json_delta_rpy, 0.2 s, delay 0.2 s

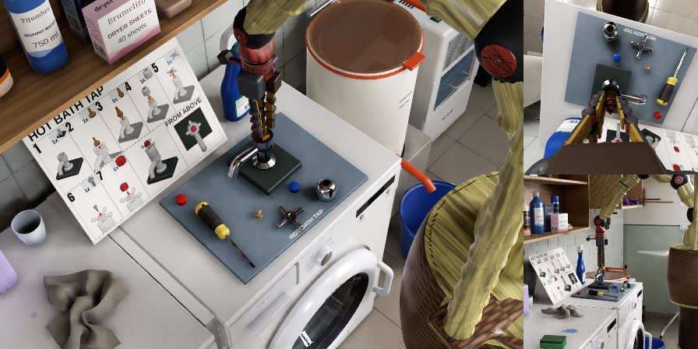R 614 169 166, -1 1 -100, -49 87 1, 23. Camera -269 647 1296, 54 -28 -79, -52 -85 -5

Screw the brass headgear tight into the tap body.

{"arm": {"position": {"x": -0.1, "y": 0.1, "z": -0.5}, "rotation": {"roll": 0.0, "pitch": 0.0, "yaw": 16.5}, "grip": 0.29}}
